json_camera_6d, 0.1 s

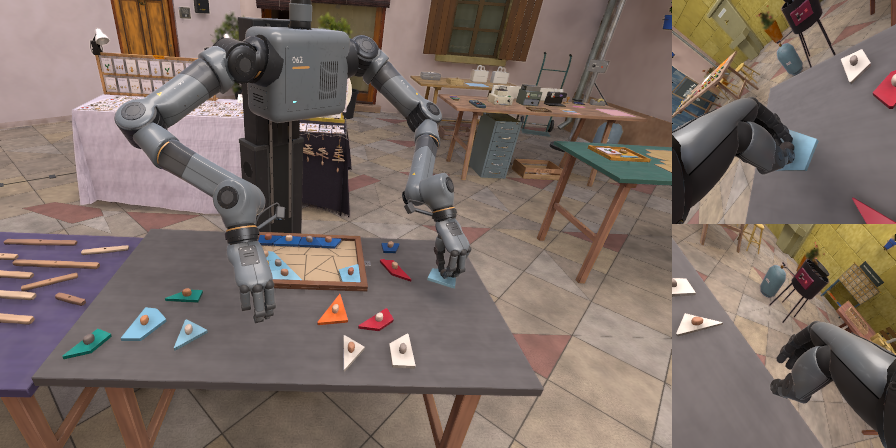R -153 166 762, -7 87 50, 39 48 -78, 27, tips 17 25 124, 25 68 125, 6 68 124, -13 40 67. L 292 125 1012, -5 87 48, -44 -45 78, 7, tips 17 -35 123, 25 -59 124, 6 -58 124, -13 -42 57. Base. Camera 674, 6 -87 -49
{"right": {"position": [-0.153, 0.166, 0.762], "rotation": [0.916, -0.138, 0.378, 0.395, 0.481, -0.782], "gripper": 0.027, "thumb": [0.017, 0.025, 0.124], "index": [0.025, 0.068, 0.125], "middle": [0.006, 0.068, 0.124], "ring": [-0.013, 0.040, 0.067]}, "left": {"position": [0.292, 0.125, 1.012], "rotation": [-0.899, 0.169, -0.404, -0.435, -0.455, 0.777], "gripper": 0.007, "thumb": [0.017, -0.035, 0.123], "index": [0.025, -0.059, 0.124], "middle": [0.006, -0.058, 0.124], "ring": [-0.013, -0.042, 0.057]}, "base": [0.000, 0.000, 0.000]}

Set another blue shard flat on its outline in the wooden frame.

{"right": {"position": [-0.153, 0.167, 0.762], "rotation": [0.916, -0.138, 0.377, 0.395, 0.481, -0.783], "gripper": 0.027, "thumb": [0.016, 0.025, 0.123], "index": [0.025, 0.068, 0.125], "middle": [0.006, 0.068, 0.124], "ring": [-0.013, 0.040, 0.067]}, "left": {"position": [0.260, 0.113, 1.022], "rotation": [-0.990, 0.008, -0.140, -0.125, -0.494, 0.860], "gripper": 0.000, "thumb": [0.018, -0.049, 0.118], "index": [0.024, -0.052, 0.122], "middle": [0.006, -0.052, 0.121], "ring": [-0.013, -0.041, 0.057]}, "base": [0.000, 0.000, 0.000]}
